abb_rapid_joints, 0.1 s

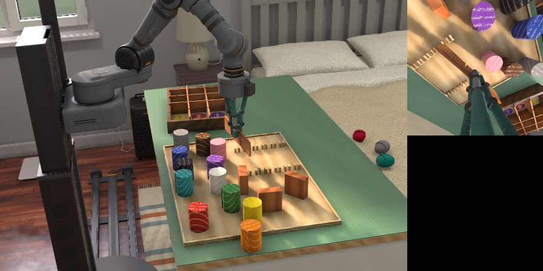R joints -19 58 32 104 -13 51 29, 498 -182 105, 1 0 -100, -99 -13 -1, 10. Torso joints 799. Base. Camera 156 -1715 861, 14 89 -44, 98 -18 -5
MoveAbsJ [-19.2,58.4,31.8,103.6,-13.1,51.4,29.3], vmax, fine, tool0;
g_MoveTo 9.7;
Set_torso [799.0];
Set_base [0.0,0.0,0.0];

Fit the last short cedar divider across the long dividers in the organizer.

MoveAbsJ [-22.8,58.4,27.3,109.2,-12.9,50.6,24.0], vmax, fine, tool0;
g_MoveTo 0.3;
